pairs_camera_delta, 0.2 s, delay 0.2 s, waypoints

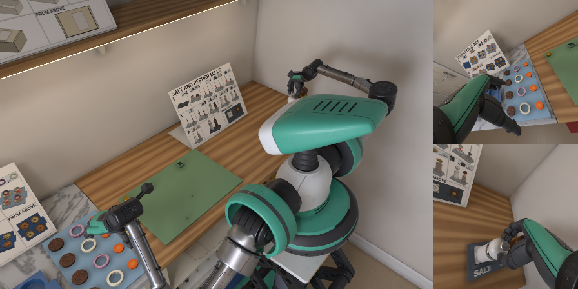R 389 -253 1600, 1 76 65, -29 -62 73, 34, tips 15 22 124, 24 71 125, 6 72 126, -10 40 66, -21 40 59. L -297 265 915, 0 76 66, 88 31 -36, 96, tips 15 12 123, 21 -106 124, 4 -106 125, -13 -107 122, -28 -104 102. Base. Camera 1037, 0 -76 -65

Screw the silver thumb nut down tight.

R: position x=+2 y=+0 z=+0 rotation rx=-0.1 ry=-32.9 rz=-27.7 grip=+1 thumb thumb_x=+0 thumb_y=+0 thumb_z=+0 ring ring_x=+0 ring_y=+0 ring_z=+0 little little_x=+0 little_y=+0 little_z=+0 | L: position x=+0 y=-1 z=-1 rotation rx=-0.1 ry=+0.4 rz=-0.1 | base forward=+0 left=-1 turn_left=+0.0
